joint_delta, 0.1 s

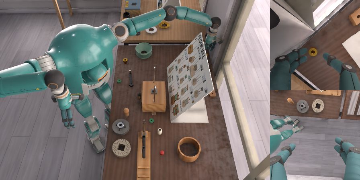R joints 150 89 -100 115 125 -96 88, 384 -254 347, 1 2 -100, 84 -55 -1, 107, tips 0 -63 145, 12 62 147, -12 62 146. L joints 70 99 -89 42 -51 72 -130, 342 773 80, 1 1 -100, 10 -99 -1, 42, tips 0 30 145, 12 -29 147, -12 -29 147. Torso joints 430. Base. Camera 1019 -358 1221, -50 36 -79, 62 78 -3

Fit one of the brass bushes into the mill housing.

R502496501501502500505501t500500500i500500500m500500500 L462487497476541488476501t500500501i500500500m500500500 B500500500
